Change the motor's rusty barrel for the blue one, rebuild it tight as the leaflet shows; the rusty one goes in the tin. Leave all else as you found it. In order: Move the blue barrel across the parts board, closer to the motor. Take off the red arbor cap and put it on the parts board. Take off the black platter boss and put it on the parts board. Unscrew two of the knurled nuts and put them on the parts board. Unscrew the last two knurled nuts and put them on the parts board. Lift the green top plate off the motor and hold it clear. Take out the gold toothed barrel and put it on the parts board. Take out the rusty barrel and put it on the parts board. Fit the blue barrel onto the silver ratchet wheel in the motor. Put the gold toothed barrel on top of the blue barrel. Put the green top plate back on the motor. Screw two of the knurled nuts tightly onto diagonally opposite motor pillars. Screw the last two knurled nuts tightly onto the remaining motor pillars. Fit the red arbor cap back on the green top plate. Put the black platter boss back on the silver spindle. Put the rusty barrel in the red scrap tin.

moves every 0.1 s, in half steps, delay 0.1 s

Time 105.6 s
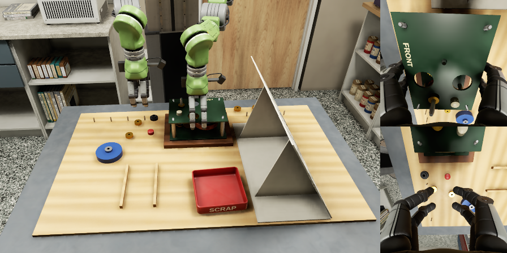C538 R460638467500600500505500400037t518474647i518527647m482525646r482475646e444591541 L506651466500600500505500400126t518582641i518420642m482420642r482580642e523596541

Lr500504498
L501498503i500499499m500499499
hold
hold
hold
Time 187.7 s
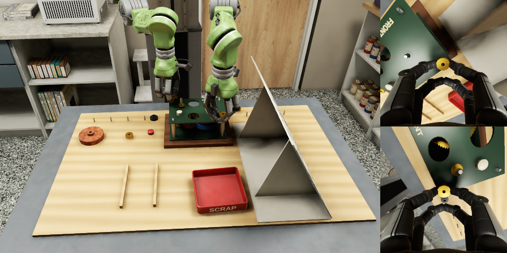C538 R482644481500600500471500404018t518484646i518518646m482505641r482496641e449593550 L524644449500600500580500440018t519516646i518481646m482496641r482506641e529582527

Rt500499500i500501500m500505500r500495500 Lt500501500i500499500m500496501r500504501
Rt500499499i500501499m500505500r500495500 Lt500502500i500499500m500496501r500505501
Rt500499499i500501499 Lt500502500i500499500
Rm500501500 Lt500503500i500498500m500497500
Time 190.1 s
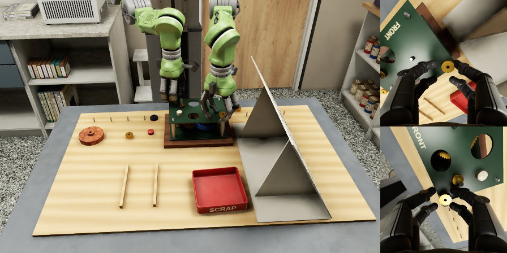C538 R487644481499600500471500404026t519479646i518521647m482520646r482480646e451592549 L522644450500600500580500440029t519525648i518480646m482479646r482520646e528581527

R437498499t500499500 L541494510e523508506
R471498475i500493498 L544494549e524532540
R523494463 L519498562i500503499
R562498474i500499500r500499501 L486500542i500509498
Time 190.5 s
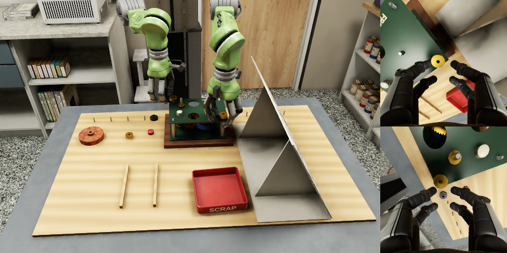C538 R476644480501600500471500404026t519479646i518521647m482521646r482480646e447593551 L526644449500600500580500440033t519521647i518472648m482479646r482520646e531582527

R563498502 L459502497i500503499
R530500529t501508499 L456504455
R478502541t500503500 L479500444
R439500530t500501500 L514498465
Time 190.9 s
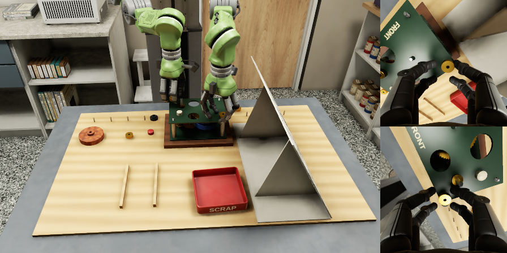C538 R487644481499600500471500404026t519479646i518521647m482521646r482479647e451592549 L522644450500600500580500440030t519525648i518480647m482479646r482520646e528581527

R439500500i500498499e483508507 L541494510
R471498475t500499500i500493498e502506471 L544494549
R523494463i500498499 L519498562
R560496472 L488500542i500508498
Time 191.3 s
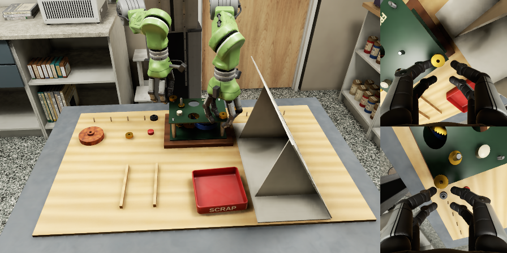C538 R477645481501600500471500404026t519480646i518522647m482521646r482479647e447593551 L525644447499600500580500440032t519521647i518473648m482479646r482520646e531582527

R562498504 L459502497
R530500529t501508499 L455502457i500501500
R478502541t500503500 L479500444
R439500530t500501500 L514500465
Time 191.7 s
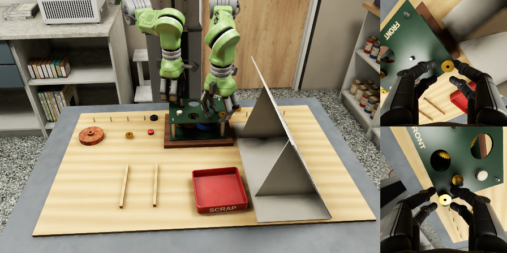C538 R487644481499600500471500404026t519479647i518521646m482521646r482479647e451592549 L522644450500600500580500440030t519525648i518480646m482479646r482520646e528581527

R439500500t500499500i500498500 L541494510
R471498475i500493499 L545494547
R523494464i500498500 L523498550
R558498471 L497500527i500508498
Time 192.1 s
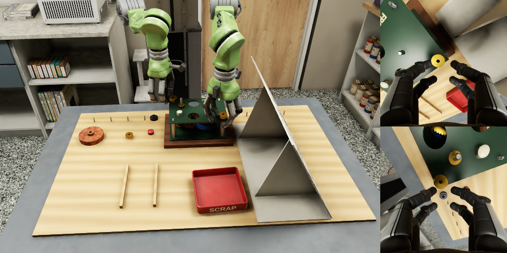C538 R477645481501600500471500404027t519479647i518522647m482521646r482479647e447593551 L525644447500600500580500440032t519521647i518473648m482479646r482520646e531581527

R552498497 L484502497
R519500513t501508498 L486504480i500501500
R489502520 L488500485
R476498515t500501500
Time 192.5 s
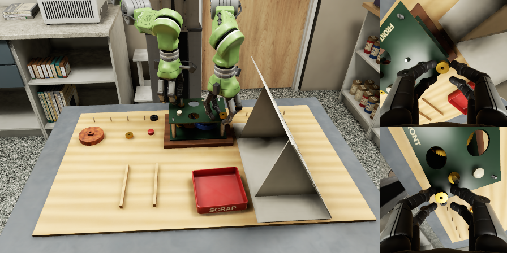C538 R485644479500600500471500404027t518478647i518521647m482521646r482479647e450592548 L526644451500600500580500440025t519521647i518479646m482479646r482520646e530581527

R482496511
Li500503499
Li500501500
hold
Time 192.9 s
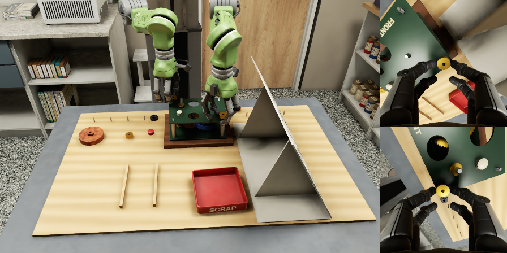C538 R481644481500600500471500404026t519479647i518521647m482521646r482479647e449592550 L524644450500600500580500440026t519521647i518479647m482479646r482520646e530581527

hold
hold
hold
hold
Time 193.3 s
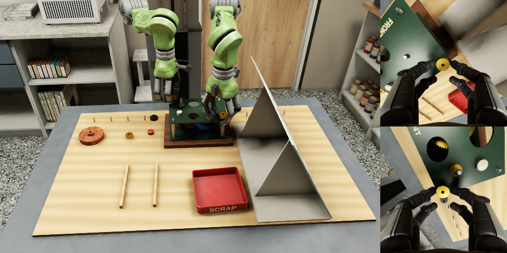C538 R482644480500600500471500404026t519479647i518521647m482521646r482479647e449592550 L525644449500600500580500440026t519521647i518479647m482479646r482520646e530581527

hold
hold
hold
L501500503
hold
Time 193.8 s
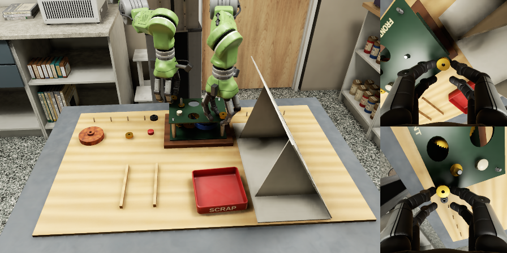C538 R482644480500600500471500404026t519479647i518521647m482521646r482479647e449592550 L524644449500600500580500440026t519521647i518479647m482479646r482520646e530581527

hold
R497498503 L498498499
R482498509 L494498481i500500499
R469500510 L493498470
R471500498 L520496498
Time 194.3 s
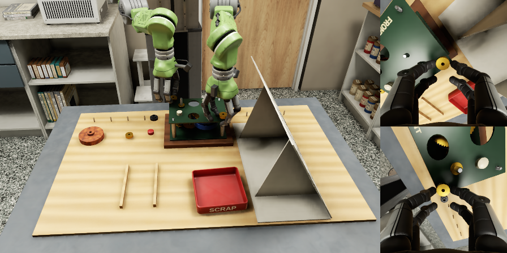C538 R480644481500600500471500404026t519479647i518521647m482521646r482479647e448592551 L524645448500600500580500440027t519521647i518478647m482479646r482520646e529580525

R489500483 L542498538i500502499
R527498476e519500464 L524500555i500504499
R560496478e531498458 L489500545i500510499
R564494505 L459498503i500505500
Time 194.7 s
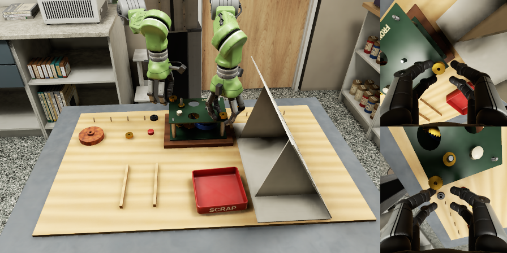C538 R477645478500600501471500404029t517476647i518521647m482521646r482479647e448592549 L527644451500600500580500440029t519521647i518476647m482479646r482520646e531583529

R536496529t501509497 L456502462i500501500
R484504541t500503499 L478500446
R443502531 L513500462i500499500
R438500502 L540496505
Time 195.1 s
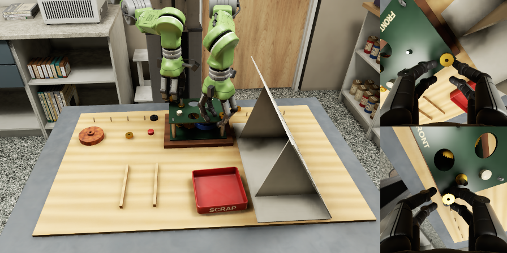C538 R485644482500600499471500404027t518480646i518523647m482521646r482479647e449593551 L522645447500600501580501440026t519522647i518480646m482479646r482520646e528579524

R466498476i500493498 L545494547
R517494463i500497499 L523496563
R558496471i500499500 L489498545i500509498
R565498501t501501500 L460502499i500504499
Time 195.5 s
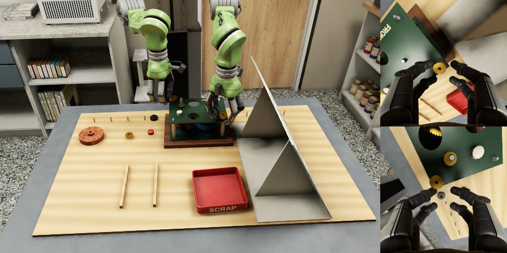C538 R477644479500600500471500404027t518478647i518521646m482521646r482479647e448592549 L527644452500600500580500440029t519521647i518476647m482479646r482520646e531583530

R537498527t502508498 L455504457i500501500
R482504540 L479500444
R440500532t500501500 L511500462
R437498504 L539494505
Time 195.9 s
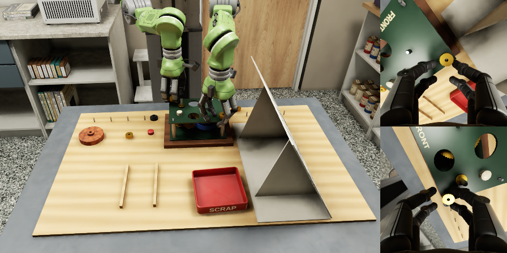C538 R485644482500600500471500404027t519479646i518522647m482521646r482479647e449592551 L522645447500600501580501440027t519522647i518479646m482479646r482520646e528579524

R466498476t500499500i500493498 L545492547
R519496464i500497499 L523498563
R560496472i500499500e533494452 L490500547i500509498
R565496501 L461502502i500504499
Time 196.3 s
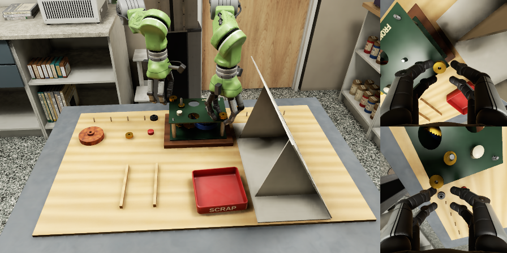C538 R477645479500600500471500404027t518478647i518521646m482521646r482479647e448592549 L527644452500600499580500440029t519521647i518476647m482479646r482520646e531583530

R535498527t501508499 L455504457i500501500
R482504540 L477500444
R442500533t500501500 L511498462
R437500504 L540494505
